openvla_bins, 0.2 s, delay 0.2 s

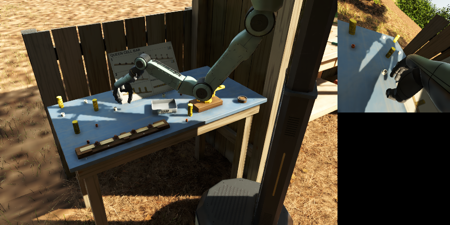R -249 -71 1521, 3 85 53, -95 -14 27, 38, tips 20 28 149, 31 85 150, 8 84 149, -13 49 80. Base. Camera 1641, -2 -85 -53

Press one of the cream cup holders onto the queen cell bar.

123 129 126 128 127 127 84 128 128 128 128 128 128 128 128 128 128 128 128 128 128 128
